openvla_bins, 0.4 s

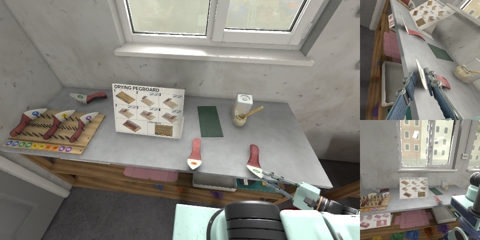R 414 275 706, -65 -25 72, 19 -97 -17, 25. Base. Head 6 49. Camera 763, 0 -66 -75

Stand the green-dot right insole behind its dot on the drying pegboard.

119 125 139 128 128 128 46 128 128 128 128 128
